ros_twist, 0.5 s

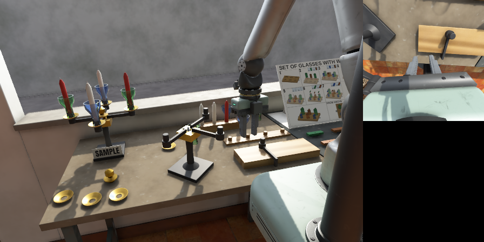R 363 92 130, -6 1 -100, 15 -99 -2, 30. Base. Camera -282 416 488, 91 -14 -40, -18 -98 -7

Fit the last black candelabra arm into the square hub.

twist: {linear: {x: -0.025, y: -0.151, z: -0.089}, angular: {x: -0.03, y: -0.10, z: -0.28}}
gripper: {position: 0.030}
cmd_vel: {linear: {x: 0.000, y: 0.000}, angular: {z: 0.000}}
